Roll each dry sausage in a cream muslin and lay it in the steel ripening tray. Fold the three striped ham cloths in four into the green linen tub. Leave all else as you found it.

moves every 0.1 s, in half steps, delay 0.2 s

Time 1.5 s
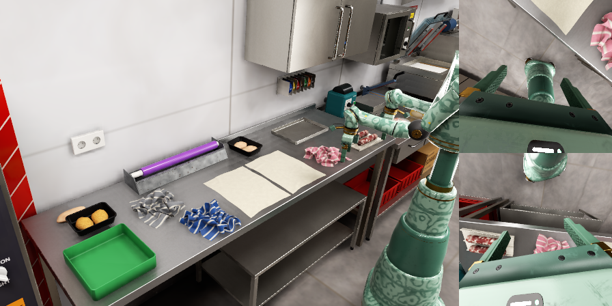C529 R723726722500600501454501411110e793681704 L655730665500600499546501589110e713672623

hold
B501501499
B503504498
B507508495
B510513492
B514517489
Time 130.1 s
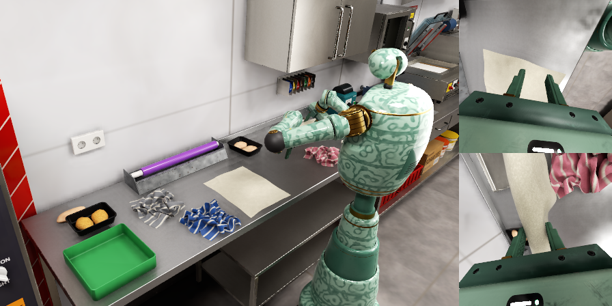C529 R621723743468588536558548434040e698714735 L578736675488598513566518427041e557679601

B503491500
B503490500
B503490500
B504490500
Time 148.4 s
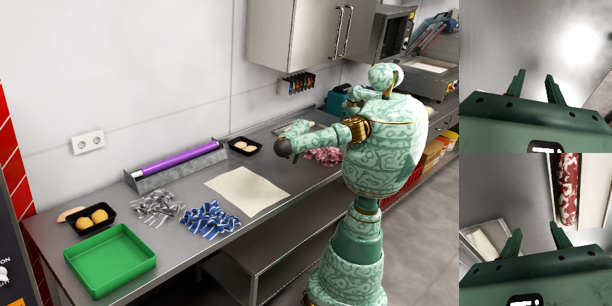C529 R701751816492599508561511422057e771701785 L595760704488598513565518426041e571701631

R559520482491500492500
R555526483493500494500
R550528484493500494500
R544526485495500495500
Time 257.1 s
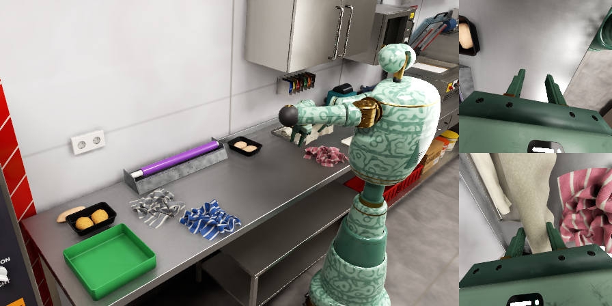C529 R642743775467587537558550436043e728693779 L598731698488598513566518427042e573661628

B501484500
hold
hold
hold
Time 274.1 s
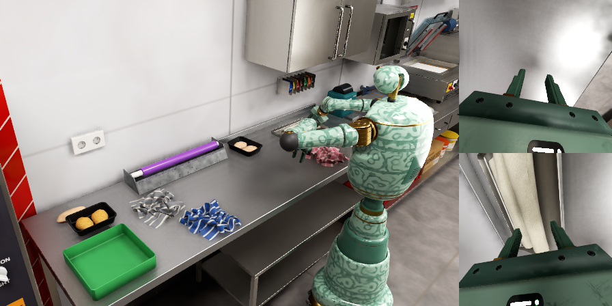C529 R643757819464584541556555438060e734711793 L604759705488598513566518427042e578695634

R565492473484500487495
R565492471484500487500
R565492473486500487495
R563492474486500487500
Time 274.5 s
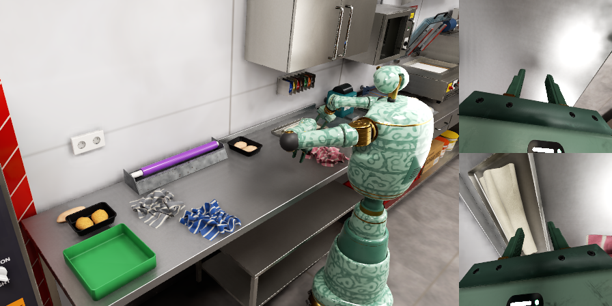C529 R657756814472590532560543433049e743708794 L604759705488598513566518427042e578695634

R559492473486500487496
R554494477488500489500
R545494481490500490500
R527496487
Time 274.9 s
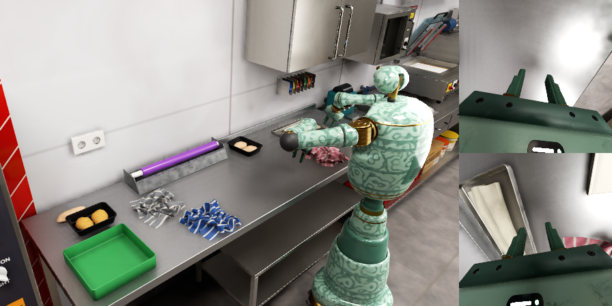C529 R669754808479595524563531429040e751705795 L604759705488598513566518427042e578695634

R509498496496500497500
hold
R500500500
R500498498 L500498500
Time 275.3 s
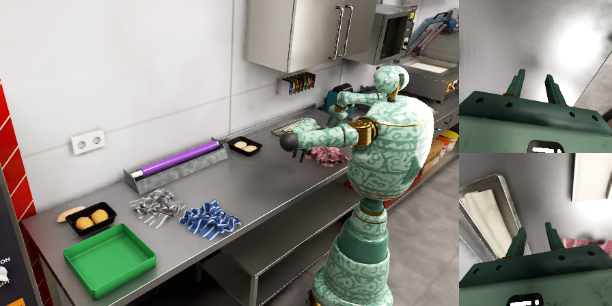C529 R674753806483596520564526428040e755703795 L604759705488598513566518427042e578695634

R502490498e500488500 L500488498e502492498
R500474500e500474498 L500474498e503480496
R500458500e501462496 L502460498e505468497
R500448498e501454496 L502450498e505458497
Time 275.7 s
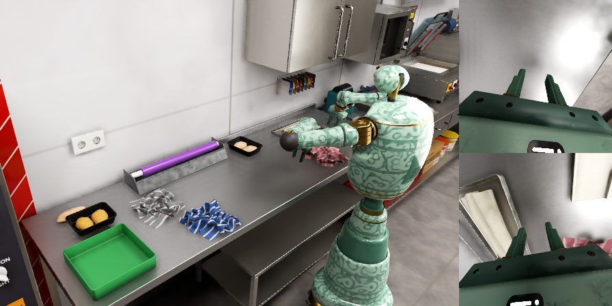C529 R674752806483597520565526428040e755702795 L604757705488598513566518427042e578694633

R502446498e501452496 L500446500e505454497
R500448500e501452496 L500448500e505454497
R500454500e501454496 L500454500e504456499
R500454500e501456496 L500454500e504456499
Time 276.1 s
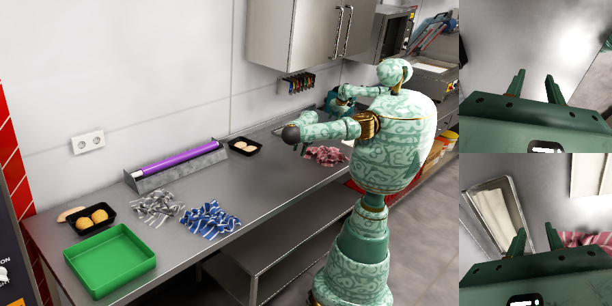C529 R674743806483596520564526428040e755693794 L604748705488598513566518427042e579686633

R500456500e501458496 L500456500e504458499
R500454500e501454496 L500454500e505456497
R500458498e501456496 L500458498e505458497
R500466498e501460496 L500464498e504462499
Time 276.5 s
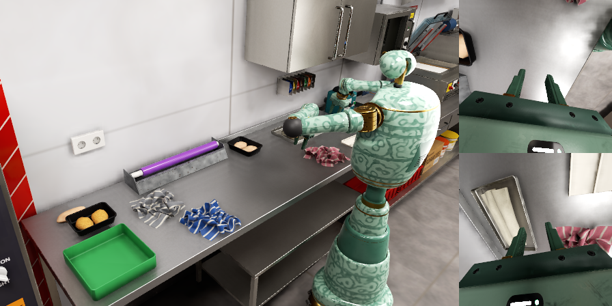C529 R674733806483597520565526428040e755684794 L604738705488598513566518427042e579677632

R500478498e501474496 L500478500e502476498
hold
hold
hold
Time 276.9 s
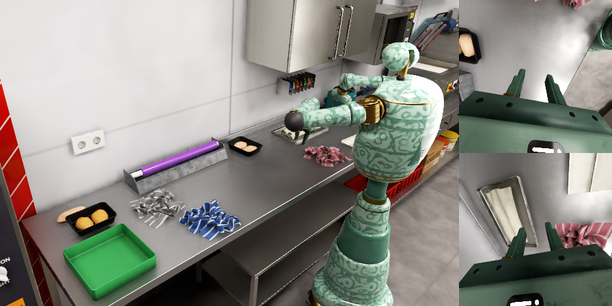C529 R674726806483597520565526428040e755676793 L604731705488598513566518427042e580669632

hold
hold
B500498500
B498493500
R502500502 B495485500
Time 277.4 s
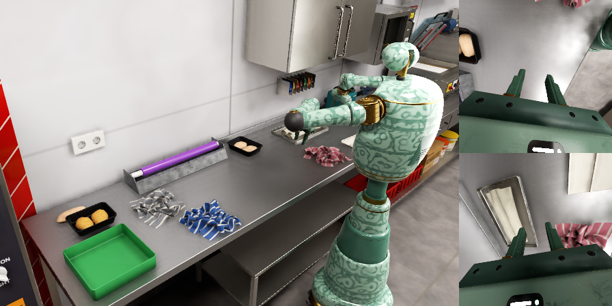C529 R674726806483597520565526428040e755676793 L604731705488598513566518427042e580669632

L506498501 B493477500
B491468500
B490462500
B488458500
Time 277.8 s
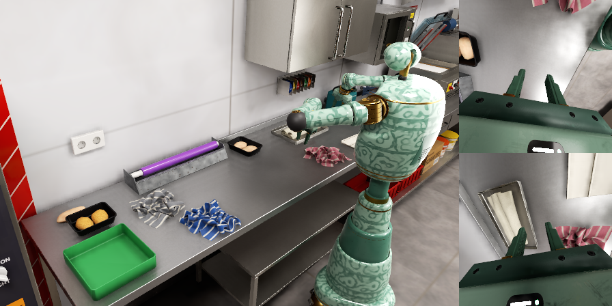C529 R678726809483597520565526428040e760676795 L608731707488598513566518427042e585669634

B487457500
B487456500
B488456500
B489459500
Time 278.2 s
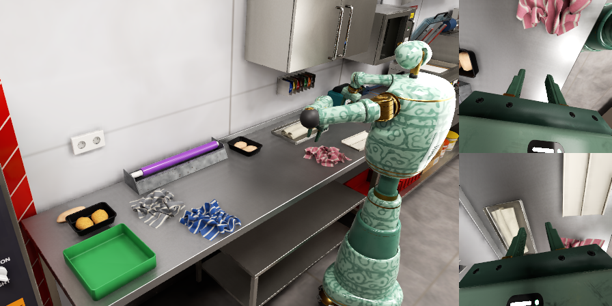C529 R692726816483597520564526428040e776676803 L623731714488598513566518427042e601669642

B490464500
B492471500
B494478500
B496487500
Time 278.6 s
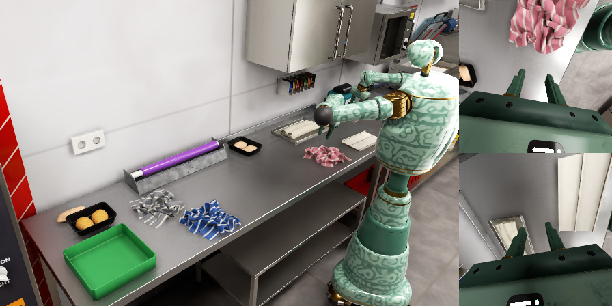C529 R711726825483597520564526428040e792676811 L641731723488598513566518427042e617669650

hold
hold
hold
hold
